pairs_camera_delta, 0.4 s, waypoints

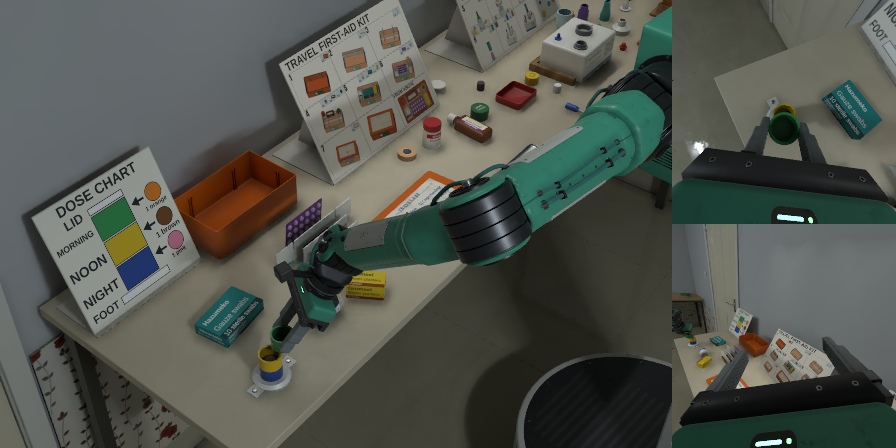R 467 -549 1911, -99 11 1, -9 -86 50, 110. L -92 196 1636, -52 73 44, -25 -63 73, 42. Base. Camera 1319, -1 -76 -65

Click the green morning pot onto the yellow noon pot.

R: position x=+0 y=+0 z=+0 rotation rx=+0.0 ry=-0.1 rz=+0.1 | L: position x=-21 y=+9 z=+1 grip=-11 | base forward=+0 left=+0 turn_left=+0.0
